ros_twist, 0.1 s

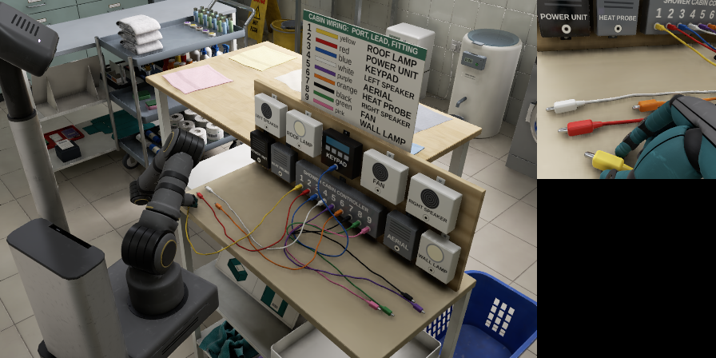R 455 259 12, 55 33 -77, 51 -86 0, 8, tips 13 25 104, 13 54 106, 5 37 62. Base. Camera -546 -762 1054, 68 48 -56, 57 -82 -1

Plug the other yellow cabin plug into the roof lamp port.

twist: {linear: {x: 0.000, y: 0.000, z: 0.000}, angular: {x: 0.00, y: 0.00, z: 0.00}}
gripper: {position: 0.000}
thumb: {thumb_x: 0.000, thumb_y: 0.010, thumb_z: 0.000}
index: {index_x: 0.005, index_y: -0.012, index_z: 0.001}
middle: {middle_x: 0.000, middle_y: 0.000, middle_z: 0.000}
cmd_vel: {linear: {x: 0.000, y: 0.000}, angular: {z: 0.00}}
